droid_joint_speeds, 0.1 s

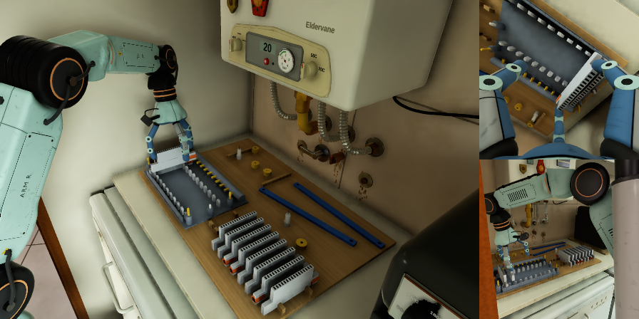R joints -35 18 79 -18 82 -50, 438 227 108, -1 -24 -97, 2 97 -24, 111, tips 0 -63 147, 56 32 147, -55 32 146. Torso joints 105. Base. Camera 119 -526 580, 50 69 -53, 82 -58 1

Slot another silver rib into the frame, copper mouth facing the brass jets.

[0.00, 0.00, 0.00, 0.00, 0.00, 0.00, 0.32, 0.000, 0.000, 0.000, 0.000, 0.000, 0.000, 0.000, 0.000, 0.000, 0.000, 0.000, 0.000, 0.00]
